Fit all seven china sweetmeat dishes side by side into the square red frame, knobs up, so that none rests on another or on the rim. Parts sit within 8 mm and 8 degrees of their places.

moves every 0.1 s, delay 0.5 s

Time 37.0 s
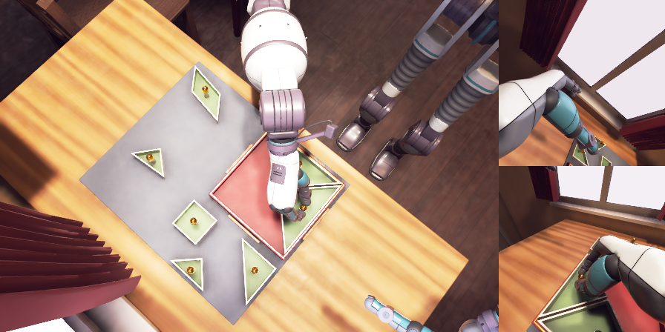C575 R533729284542588476454497411002t523542653i524575655m509555578e520709433 L549668220413542525515474595119t521514652i530370654m506370654e710673240

hold
Rt500497500m500499504
Rt499498500i499501500m500499507
R499495500t499496500i499503500m500501509
R496486500t499496500i499504500m500500508
R487478497500499500500t499497500m500500503
R475475490500498500500m499500503
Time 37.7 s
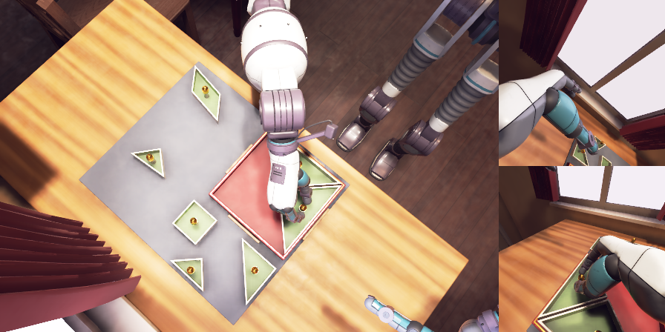C575 R533729284542588476454497411008t523538653i524578655m509555579e520709433 L549668220413542525515474595119t521514652i530370654m506370654e710673240

R463480483500497500500m499500503
R455488478500497499500m500500504
R452495475501496499500
R451498474501496500500
R452499473500495500500
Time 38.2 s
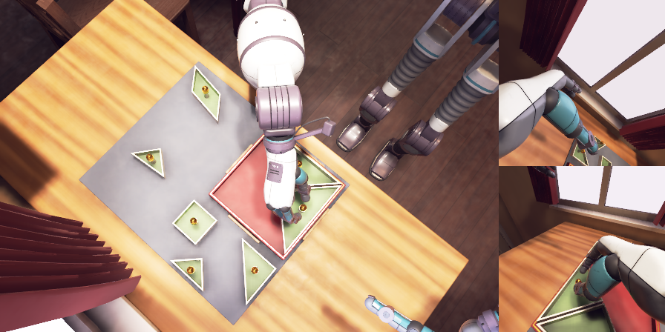C575 R528722283542588476455497411014t522534653i523582655m509555589e516705431 L549668220413542525515474595119t521514652i530370654m506370654e710673240

R452500474500495500500
R452500473500495501500
R452500473500496501500
R453502473500496501500
R453504473500496501500
